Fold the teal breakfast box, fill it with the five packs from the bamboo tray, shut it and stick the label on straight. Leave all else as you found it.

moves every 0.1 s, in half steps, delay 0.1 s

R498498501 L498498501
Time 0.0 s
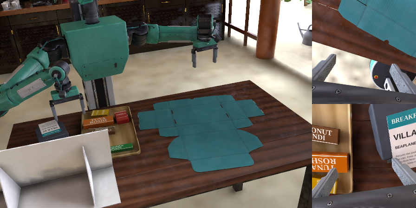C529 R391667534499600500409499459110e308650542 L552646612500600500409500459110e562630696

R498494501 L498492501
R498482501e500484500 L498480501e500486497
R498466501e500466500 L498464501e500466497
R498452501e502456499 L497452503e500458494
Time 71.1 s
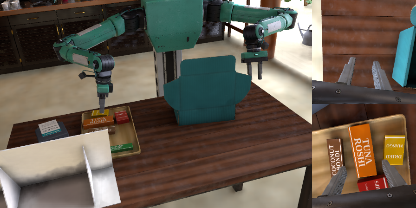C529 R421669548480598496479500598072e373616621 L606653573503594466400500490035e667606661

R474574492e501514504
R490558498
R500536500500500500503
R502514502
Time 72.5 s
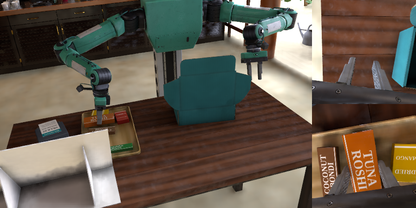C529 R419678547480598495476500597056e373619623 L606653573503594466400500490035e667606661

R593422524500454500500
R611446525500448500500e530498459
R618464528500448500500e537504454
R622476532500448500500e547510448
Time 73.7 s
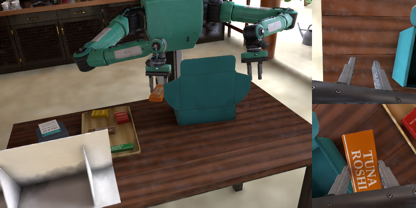C529 R494659562496598479402500521056e405621594 L607654573503594466400500490035e667606661

R625500481500450500500
R618516478498468498500
R602540480498488498500
R561576488e556532495
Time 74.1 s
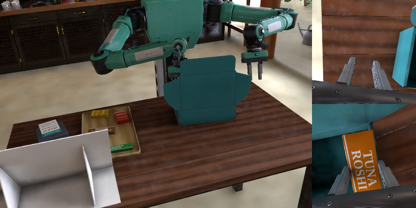C529 R520661558502598479400500492056e427622584 L607654573503594466400500490035e667606661

R522604497e518546511
R498602500500500498500e499546516
R494580501500500498514
R494544501500500498509
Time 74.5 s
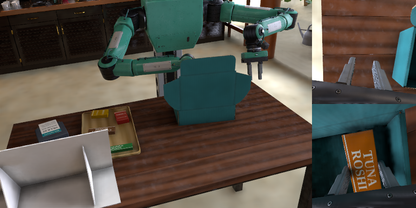C529 R526681557502598480400500491056e434630585 L607653573503594466400500490035e667606661

hold
R496500501
hold
hold
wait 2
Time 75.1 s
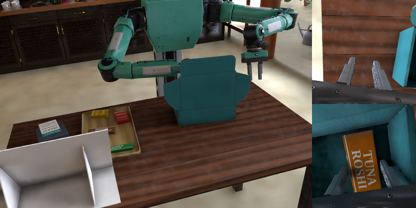C529 R526685557502598479400501491065e434633586 L607654573503594466400500490035e667606661

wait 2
R496446503
R494396503
R486376502500504500500
R468390503500512502500e486446486
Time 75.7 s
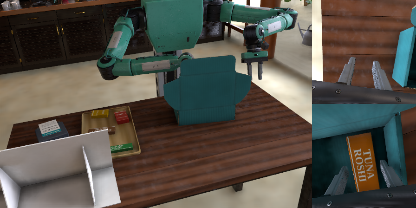C529 R525674557503598479400501491065e433629585 L607654573503594466400500490035e667606661

R432426503500530502500
R397462502500548500497
R374484499500558500500e407490529
R370494496502560500500e404472531
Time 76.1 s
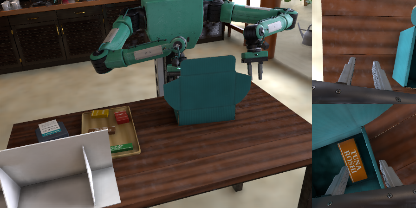C529 R512657557498598479401500512062e424622585 L607654573503594466400500490035e667606661

R372500485502560500500e410472534
R376504473500562500500
R380508460500560500500
R385514451502560500500
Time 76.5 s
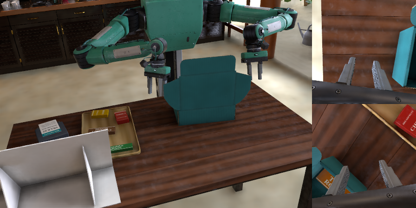C529 R485657553489598482416501554062e404617593 L607653573503594466400500490035e667606661

R388516445502560500500
R388516445500558500497e464494526
R388514445498558500500e467492523
R388514446498558500500e476496518
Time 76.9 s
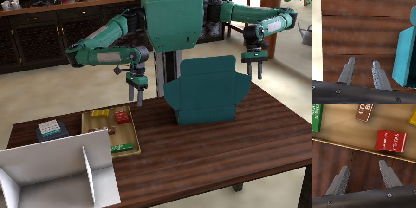C529 R460661542483598490448500585060e394617600 L607653573503594466400500490035e667606661

R390516446500558502500e487500510
R399514449500554502500
R437508469500534500500
hold
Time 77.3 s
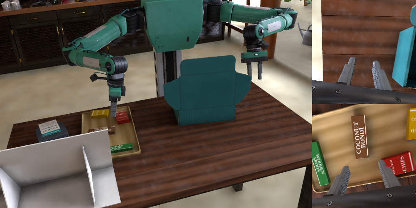C529 R437664530480598498488500599059e390617603 L606653573503594466400500490035e667606661

R500496502
hold
hold
hold
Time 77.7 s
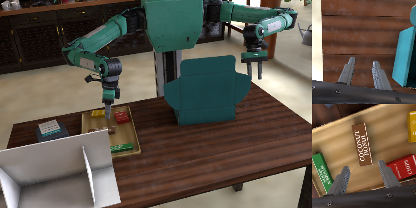C529 R434665529480598499493500600059e389617603 L606653573503594466400500490035e667606661

R502498502
R504498501
hold
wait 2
R467524499
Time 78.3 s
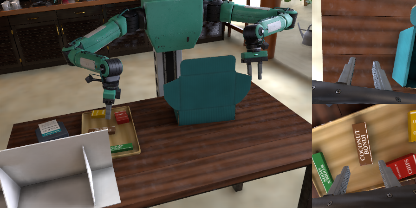C529 R434665529480598499493500600059e390617603 L606653573503594466400500490035e667606661

R439550495500498500500
R432570494
R450574494
R473566498
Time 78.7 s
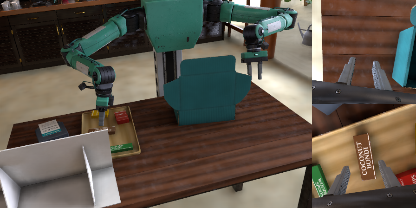C529 R424674528480598499492500600059e386619607 L606653573503594466400500490035e667606661

R492552501e504514501
R500528502
hold
R500498502
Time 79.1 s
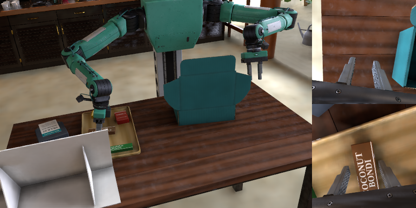C529 R421686527479598499492500600059e386622608 L606653573503594466400500490035e667606661

R500498502498500500474
hold
hold
hold
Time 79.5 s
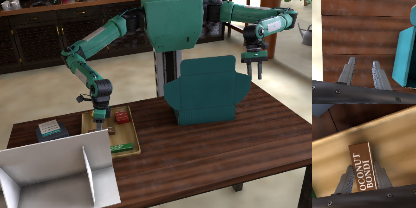C529 R421686527479598498492500600040e386622608 L606653573503594466400500490035e667606661

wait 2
R516448510500492500504
R534400521500484500500
R562396537500470500500
R589424551500458500500e501476492
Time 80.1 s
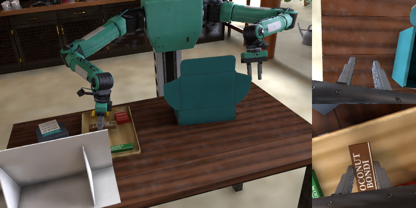C529 R424676529480598497487501599040e385619608 L606653573503594466400500490035e667606661

R604448559500452502500
R610464560502450502500
R615478563502450500500
R617484565500450498500
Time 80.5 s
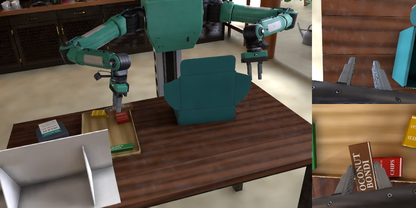C529 R445664540481598490455500589040e386616606 L606653573503594466400500490035e667606661

R615488565500450500500e539506468
R615488563500450500500e549504462
R619488560500450500500e562506456
R622490554500450500500
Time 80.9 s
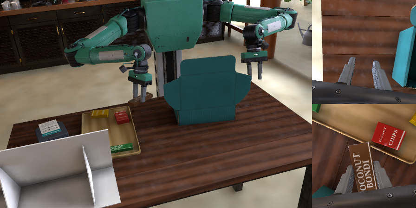C529 R470661553486598484425500566040e394618600 L606653573503594466400500490035e667606661

R624490541500450500500
R628492527502448500500
R629494510500450500500
R630496500500450500500e605494457
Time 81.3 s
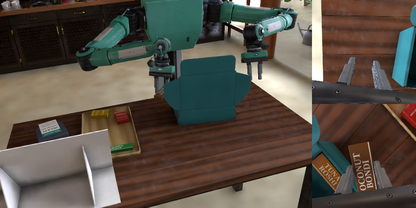C529 R497659562493598480406500534040e412620589 L607653573503594466400500490035e667606661

R630498492500450498500e604488464
R630500488500454498500
R626512489498470498500
R612534491498486498500
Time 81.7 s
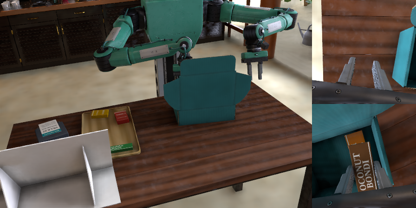C529 R526660560500598480400500498040e435618582 L607653573503594466400500490035e667606661

R570574493500494498500
R526606496e522550513
R500606498e502548514
R494582499498502498514
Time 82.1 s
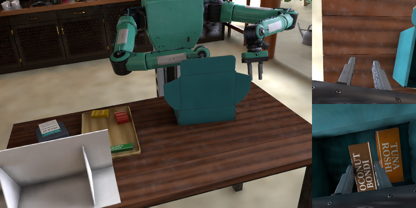C529 R543674558502598480400500491040e450625582 L607654573503594466400500490035e667606661

R494546501500502498509
R496514503500500500500
hold
hold
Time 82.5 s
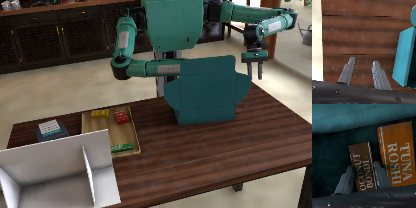C529 R542686558502598479400500491040e449630583 L607653573503594466400500490035e667606661

hold
hold
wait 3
R496498501
hold
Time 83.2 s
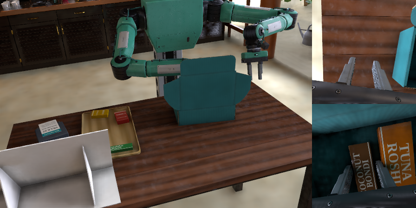C529 R542686558502598479400500491049e449630583 L607654573503594466400500490035e667606661

R496498501
hold
hold
R498446502
R496394503
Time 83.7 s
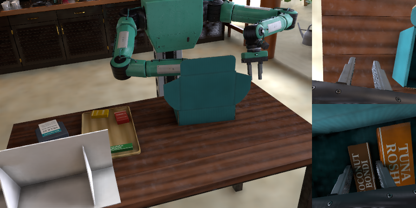C529 R542686558502598479400500491049e449630583 L607653573503594466400500490035e667606661

R486374504e491440483
R469388507500500500506e478444487
R431428511500502500500e437464498
R393472515500502500505
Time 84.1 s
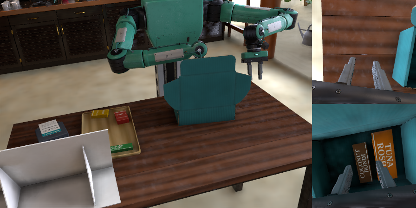C529 R539663559502598479400500491055e446619580 L607653573503594466400500490035e667606661

R373498516
R371504516502502500506
R373508518
R373508518500502502505
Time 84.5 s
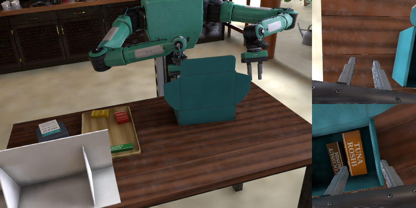C529 R515659562502598479400501492066e423619585 L606653573503594466400500490035e667606661

R373508518500502502500e387488556
R375506515500502500506
R375506515502502500500
R375506517502504502505
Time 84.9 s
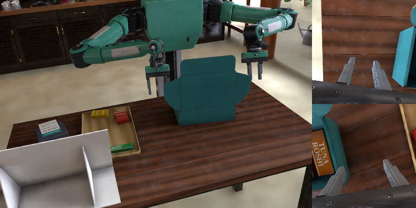C529 R488661565502598478400501493077e397617597 L607653573503594466400500490035e667606661

R375506517
R377506517500502500506
R377506517
R377506517500502500505
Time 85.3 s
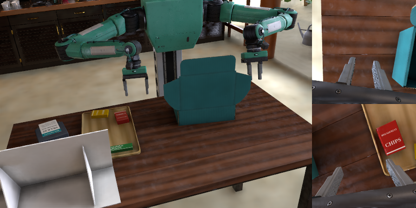C529 R461662568501598479400500495088e375613617 L606653573503594466400500490035e667606661

R377504517
R377504517500502500505
R377506517
R385506516500504502500
